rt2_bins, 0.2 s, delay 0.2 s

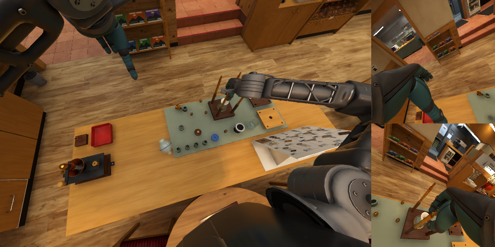R 420 -408 273, -1 0 -100, 79 -62 0, 21, tips 15 29 124, 24 64 125, 6 65 125, -10 40 66. L 531 -39 564, 0 0 -100, -100 0 0, 96, tips 15 12 123, 21 -106 124, 4 -106 125, -13 -107 122. Head -31 67. Camera 210 -30 797, 33 -20 -92, -52 -86 0

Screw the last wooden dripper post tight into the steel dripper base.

0 128 128 128 128 128 190 199 128 128 128 128 128 128 128 128 128 128 128 128 128 128 128 128 128 128 0 128 128 128 128 128 128 128 128 128 128 128 128 128 128
